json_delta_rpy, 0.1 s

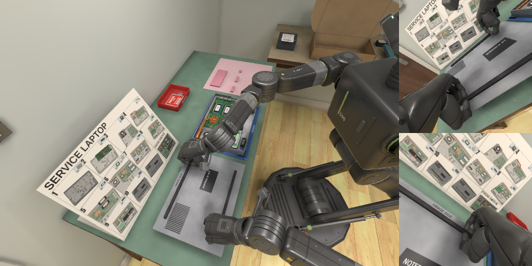R 682 48 22, 4 -2 -100, 92 -38 4, 0, tips 18 35 106, 19 56 108, 6 43 64, -10 41 57, -21 40 52. L 595 297 23, 4 -1 -100, -92 38 -4, 0, tips 18 -35 107, 19 -55 109, 7 -44 65, -10 -41 57, -21 -41 52. Base. Camera 637 473 697, 0 -66 -76, -100 3 -3

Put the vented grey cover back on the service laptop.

{"right": {"position": {"x": -4.1, "y": -10.5, "z": 11.8}, "index": {"index_x": 0.2, "index_y": -0.6, "index_z": -1.8}, "middle": {"middle_x": 0.0, "middle_y": 1.0, "middle_z": -1.5}, "ring": {"ring_x": -0.9, "ring_y": 0.7, "ring_z": -0.4}, "little": {"little_x": -0.4, "little_y": 1.0, "little_z": -0.7}}, "left": {"position": {"x": -4.8, "y": -11.5, "z": 11.3}, "rotation": {"roll": -0.3, "pitch": 0.0, "yaw": 0.0}, "thumb": {"thumb_x": 0.1, "thumb_y": -0.5, "thumb_z": -0.9}, "middle": {"middle_x": 0.0, "middle_y": -1.0, "middle_z": -1.5}, "ring": {"ring_x": -0.9, "ring_y": -0.8, "ring_z": -0.3}, "little": {"little_x": -0.3, "little_y": -0.9, "little_z": -0.8}}}
